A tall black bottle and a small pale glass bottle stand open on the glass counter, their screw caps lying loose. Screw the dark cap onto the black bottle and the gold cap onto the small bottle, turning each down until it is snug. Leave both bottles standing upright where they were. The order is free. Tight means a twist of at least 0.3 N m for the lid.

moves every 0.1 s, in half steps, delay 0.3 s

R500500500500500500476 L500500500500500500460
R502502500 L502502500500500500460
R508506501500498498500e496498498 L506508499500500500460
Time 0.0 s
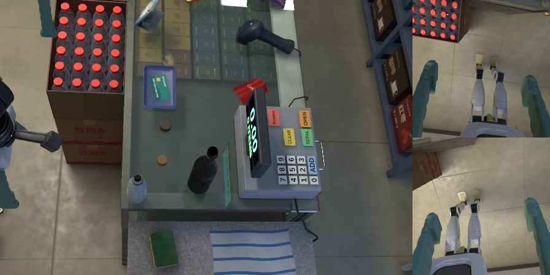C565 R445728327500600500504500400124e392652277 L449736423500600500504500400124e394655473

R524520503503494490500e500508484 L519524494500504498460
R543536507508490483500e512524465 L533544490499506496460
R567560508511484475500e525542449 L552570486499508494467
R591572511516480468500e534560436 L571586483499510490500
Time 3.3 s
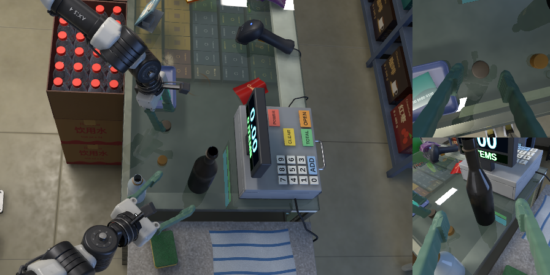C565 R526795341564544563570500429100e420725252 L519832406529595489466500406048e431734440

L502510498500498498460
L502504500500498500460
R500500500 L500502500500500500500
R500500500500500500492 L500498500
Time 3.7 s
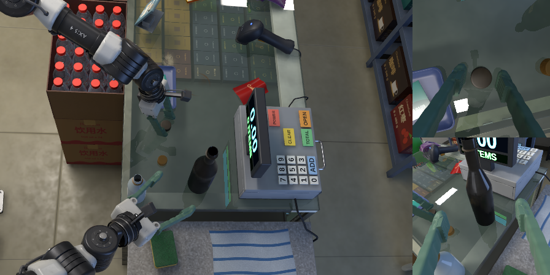C565 R526794341564544563570500429100e420725252 L521839405529595489466500406034e430741435

R502502500 L498488500
R503504504502500498500 L498472502
R512516516509500491500 L490448503
R523528525516500484500 L482430502500500498500
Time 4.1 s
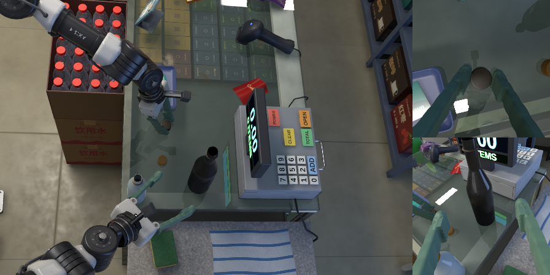C565 R526794341564544563570500429100e420725252 L521839405529595489467500406030e430740436

R529540530521500480500e518582534 L474420499499502496500
R530540532523500477500 L466416496495504493500e502438595
R526538532521500476500 L458410495495504491500e495452600
R525534529521502480500 L452404496495504489500
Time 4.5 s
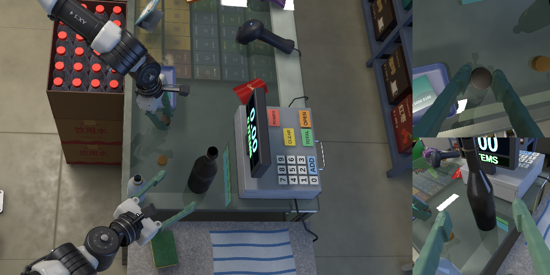C565 R529799344567534567571500429092e423737257 L518827405531594490467501406030e432727448

R519526523516502484500 L448398494494504487500
R511514511509500489500 L445388491494504487500
R503504504505500495500 L441382491494504485500e474432565
R500500500 L439378490494504485500e468428559
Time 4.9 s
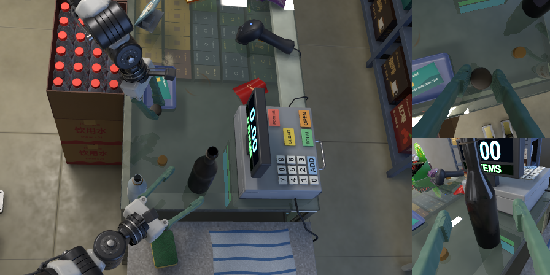C565 R535807351570514570571501429092e425755267 L509808404539591486464501407030e430716469

L436380492494504485500e467434550
L438380492494504485500e466438542
L440386493494504487500e465440536
L447392491494502487500e466444528
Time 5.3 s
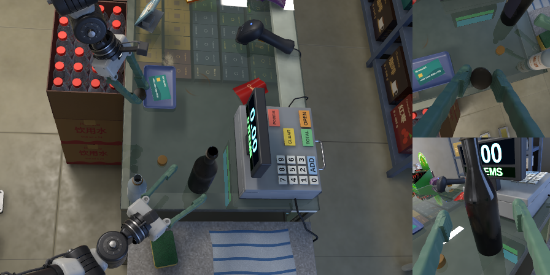C565 R536808352570509571571500429092e425758269 L497782402549585480462501408030e424701482

L453408492495502489500e469450518
L467436494497502492500
L480464498
R502502500 L494484499
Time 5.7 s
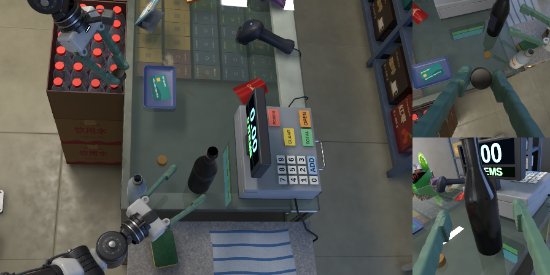C565 R536807352570509570571500429092e424758269 L485758401558577475460501408030e416689489

L500494500500500500500
L500500498
hold
hold
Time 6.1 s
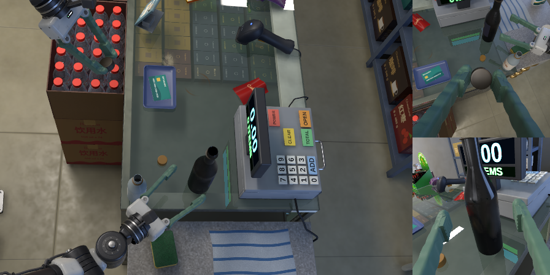C565 R536808352570509570571500429092e424758269 L481751400560576474459501409030e415687490

hold
R507502507
R514502514
R527504528
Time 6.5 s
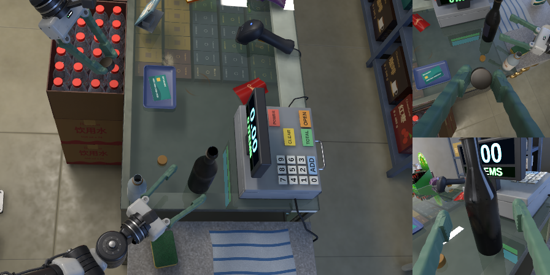C565 R535808352570509570571500429092e424758269 L481751400560575474459501409030e415687490

R538504537500502498492
R543506546
R541506543
R532504532
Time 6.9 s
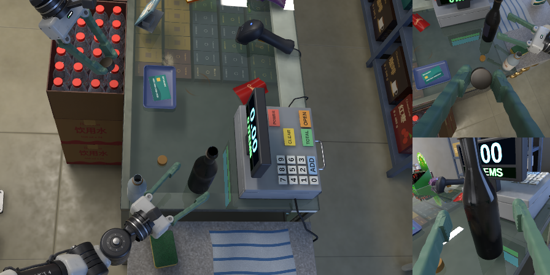C565 R540808356570509571571500430092e427761277 L481751400560576474459501409030e415687490

R520502519500502500460
R509502507500502500460
R504500502500500500460
R500500498500500500460
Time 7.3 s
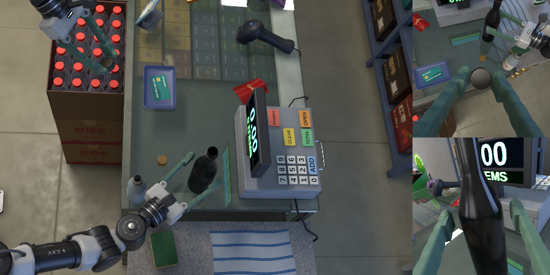C565 R547809364571509570571500429081e428766289 L481751400560576474459501409030e415687490

R500500498500500500490
R500500498500500500490
R500500498500500500490
R500490500 L500500500
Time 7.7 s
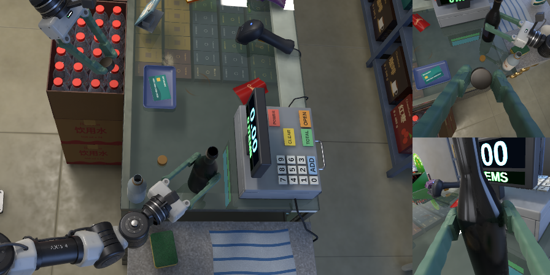C565 R548809364571508570570500429060e428766290 L481751400560576474459501409030e415687490

R500478500
R502450498
R500422500e513436459
R492412501e512428453
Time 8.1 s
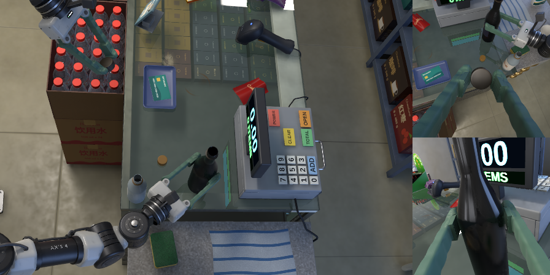C565 R548809364571509570570500429060e429765289 L481751400560576474459501409030e415687490

R478420501e504434450
R454440498500500496500e492446438
R430462499499498496500
R406484510499498496500
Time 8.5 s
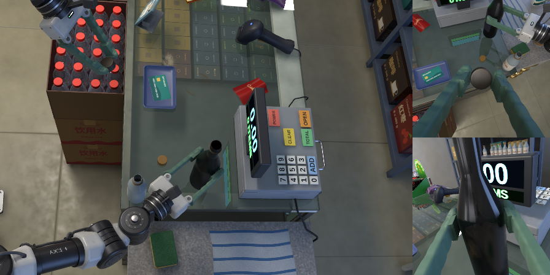C565 R547795364571509570570500429060e431751279 L481751400560576474459501409030e415687490

R390484527499498492500e479484445
R377492549499498490500e484494464
R376496573497498490500e493508489
R386496591497498490500e504518515
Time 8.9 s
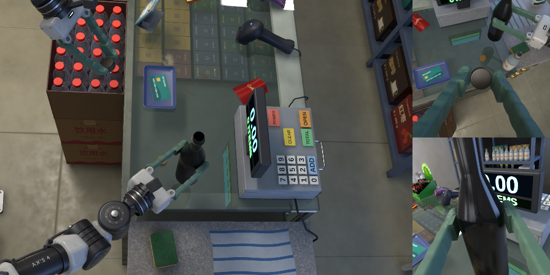C565 R531788365572508569570497428060e426744265 L481751400560576474459501409030e415687490

R401494600497496490500e513524538
R415498600497496490500e518530553
R426494592499498490500e517532557
R436496577499500494500e514528552
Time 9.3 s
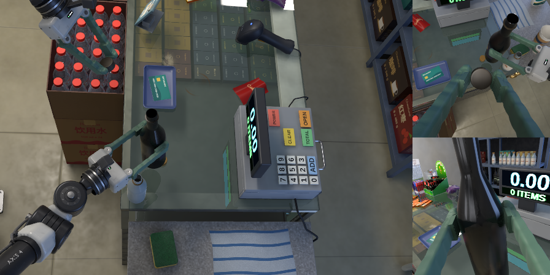C565 R507788380572505569569490429060e427747266 L481751400560576474459501409030e415687490

R458498549e510520535
R479496526500498498500e504510519
R493498507e501504506
Re502500502
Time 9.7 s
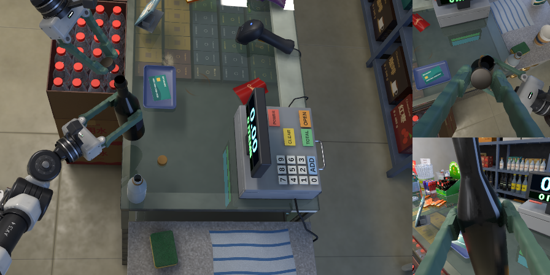C565 R492788398572503569569484429060e430752277 L481751400560576474459501409030e415687490

hold
hold
hold
hold
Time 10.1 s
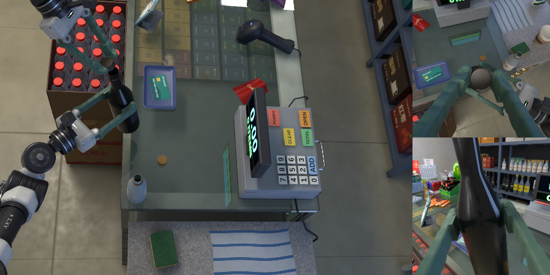C565 R491788400572502570569484430060e430753277 L481751400560576474459501409030e415687490

R498496500
hold
R498496500500500498500
hold
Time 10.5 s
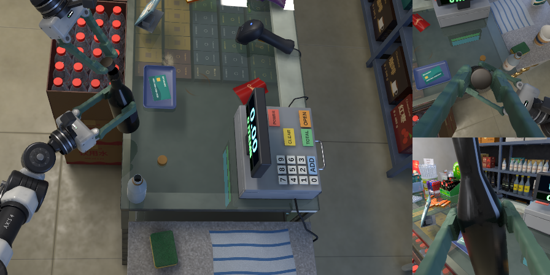C565 R491788400572502570569484430060e430753277 L481751400560576474459501409030e415687490

hold
L500506502498500498500
L500514502497502496500
L500516502
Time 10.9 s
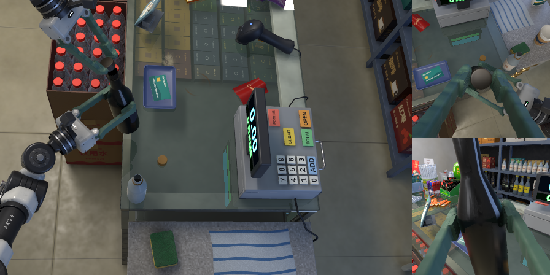C565 R490788400572502570569484430060e430753277 L481751400560576474459501409030e415687490

L502514500498500498500
L502510498
L500508498
L502502498
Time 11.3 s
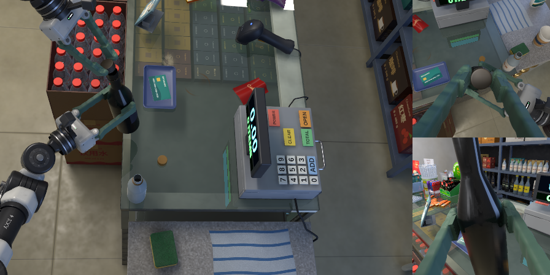C565 R490788400572502570569484430060e430753277 L482754401561574472459500409030e415690492

L504500499
L506500497
L506500497
L504502497502500502500
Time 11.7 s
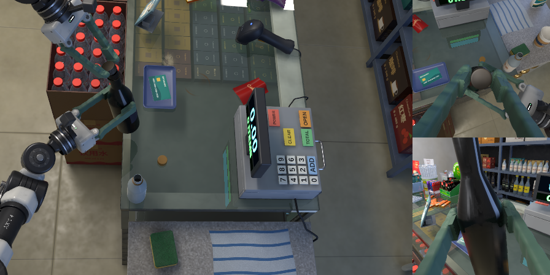C565 R490788400572502570569484430060e430753277 L482755400562574472459500409030e416691491

L502502496503500506500
L500504498504500513500e502488482
L500506498506500517500
L502506500510500519500
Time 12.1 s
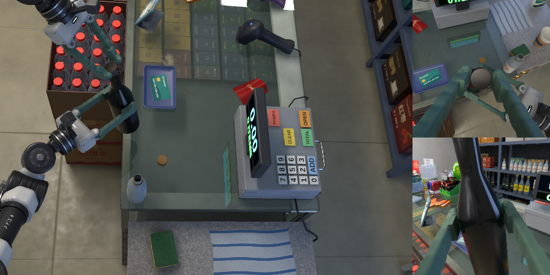C565 R491788400572502570569485429060e430753277 L484756400561575473459500409030e417691490

L500508500510500519500
L500506500508500517500
L498506500506500515500
L496502500505500509500
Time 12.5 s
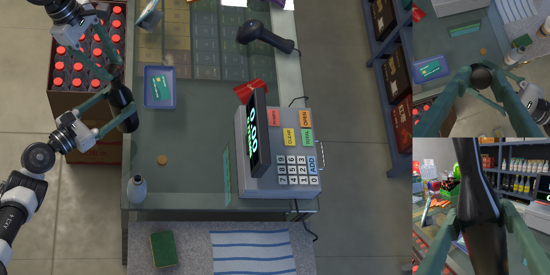C565 R490788400572502570569485429060e430753277 L484757400550583477459500409030e418688483

hold
hold
hold
L500502500500500502512
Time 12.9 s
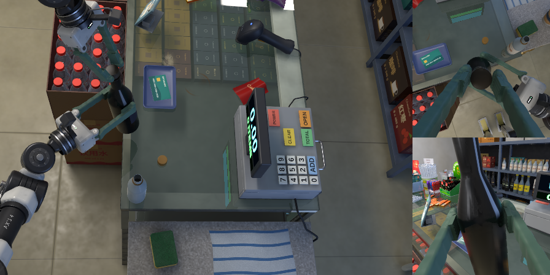C565 R490788400572502570569484430060e430753277 L484758399543588481459500409030e419687479

hold
hold
hold
hold
